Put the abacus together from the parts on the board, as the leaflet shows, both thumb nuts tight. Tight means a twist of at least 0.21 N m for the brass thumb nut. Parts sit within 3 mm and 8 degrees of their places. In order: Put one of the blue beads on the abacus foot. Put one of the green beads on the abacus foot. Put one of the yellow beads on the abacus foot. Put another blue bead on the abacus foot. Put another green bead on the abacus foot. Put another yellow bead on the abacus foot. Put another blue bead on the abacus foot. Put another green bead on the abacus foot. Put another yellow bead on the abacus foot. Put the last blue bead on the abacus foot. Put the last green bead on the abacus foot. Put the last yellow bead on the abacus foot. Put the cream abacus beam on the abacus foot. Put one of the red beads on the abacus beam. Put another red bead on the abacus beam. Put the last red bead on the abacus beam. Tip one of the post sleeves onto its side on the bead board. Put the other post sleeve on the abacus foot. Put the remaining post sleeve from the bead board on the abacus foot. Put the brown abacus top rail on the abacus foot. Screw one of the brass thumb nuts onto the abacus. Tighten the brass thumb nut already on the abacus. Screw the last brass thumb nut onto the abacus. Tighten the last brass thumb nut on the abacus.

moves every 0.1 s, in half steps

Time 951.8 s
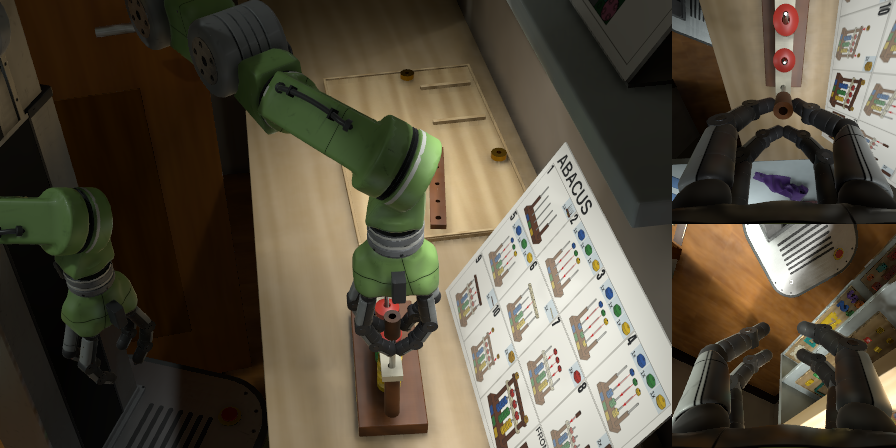C541 R415736450500600500569500572029t518477646i518523647m482523647r482477647e339669462 L509698424500600500600500504014t518514646i518484646m482494646r482505646e464638487

L499506504
L497508504
L498506502
hold
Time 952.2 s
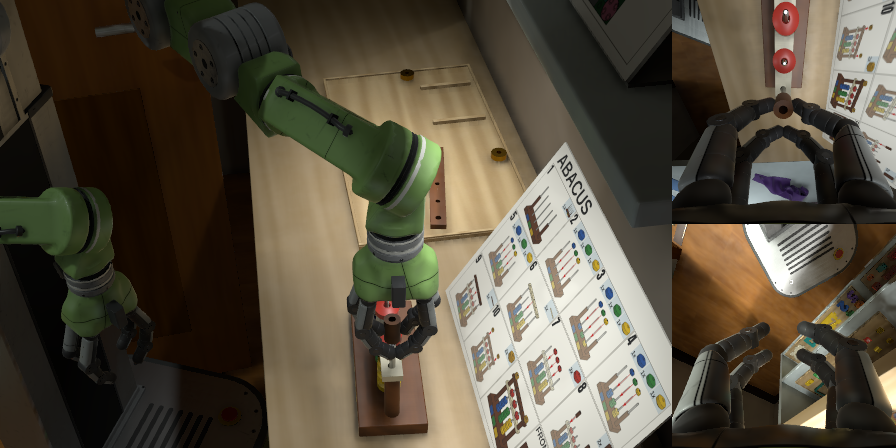C541 R415736450500600500569500572029t518477646i518523647m482523647r482477647e339669462 L509699425500600500600500504014t518514646i518484646m482494646r482505646e464639487

hold
hold
L497518504
L497536504
